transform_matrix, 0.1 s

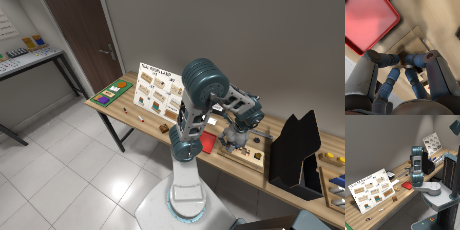R 107 -346 63, 4 -4 -100, -88 -48 -1, 23, tips 0 -21 157, 21 0 157, 0 21 158, -20 0 157. Base. Camera 3 114 698, 53 -41 -74, -61 -79 0
matrix: 0.483 -0.875 0.036 0.107 -0.874 -0.484 -0.042 -0.346 0.054 -0.011 -0.998 0.063; gripper: 0.023; thumb: 0.000 -0.021 0.157; index: 0.021 0.000 0.157; middle: 0.000 0.021 0.158; ring: -0.020 0.000 0.157
base: 0.000 0.000 0.000

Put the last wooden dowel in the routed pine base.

matrix: 0.486 -0.873 0.036 0.114 -0.872 -0.488 -0.043 -0.347 0.055 -0.010 -0.998 0.082; gripper: 0.036; thumb: 0.000 -0.028 0.157; index: 0.028 0.000 0.157; middle: 0.000 0.028 0.158; ring: -0.027 0.000 0.157
